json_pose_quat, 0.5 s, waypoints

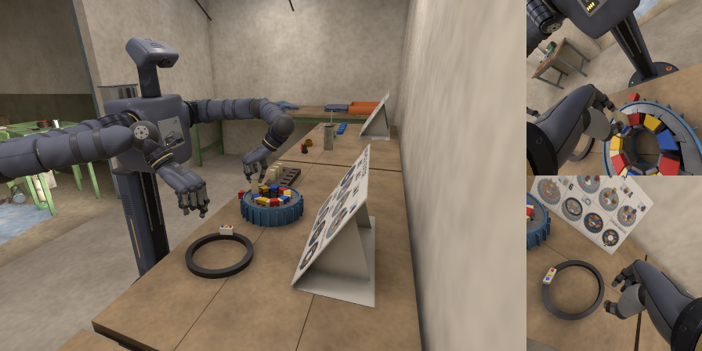R 450 -350 167, 0 0 -100, 100 0 0, 18, tips 15 23 124, 15 70 126, 7 44 74, -10 41 66, -21 39 59. L 478 -24 131, 0 0 -100, 95 32 0, 8, tips 16 -31 124, 15 -63 125, 7 -45 63, -10 -43 56, -22 -41 51. Base. Camera 861 -870 505, -36 86 -36, 93 37 -4
{"right": {"position": [0.450, -0.350, 0.167], "rotation": [0.002, 0.707, 0.708, 0.000], "gripper": 0.018, "thumb": [0.015, 0.023, 0.124], "index": [0.015, 0.070, 0.126], "middle": [0.007, 0.044, 0.074], "ring": [-0.010, 0.041, 0.066], "little": [-0.021, 0.039, 0.059]}, "left": {"position": [0.478, -0.024, 0.131], "rotation": [0.001, 0.584, 0.812, -0.001], "gripper": 0.008, "thumb": [0.016, -0.031, 0.124], "index": [0.015, -0.063, 0.125], "middle": [0.007, -0.045, 0.063], "ring": [-0.010, -0.043, 0.056], "little": [-0.022, -0.041, 0.051]}, "base": [0.000, 0.000, 0.000]}

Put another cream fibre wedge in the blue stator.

{"right": {"thumb": [0.015, 0.024, 0.125], "index": [0.015, 0.069, 0.126], "middle": [0.006, 0.044, 0.074], "ring": [-0.010, 0.041, 0.065], "little": [-0.022, 0.039, 0.059]}, "left": {"position": [0.477, -0.024, 0.122], "gripper": 0.000, "thumb": [0.016, -0.044, 0.120], "index": [0.017, -0.050, 0.121], "ring": [-0.011, -0.044, 0.055], "little": [-0.021, -0.041, 0.052]}}
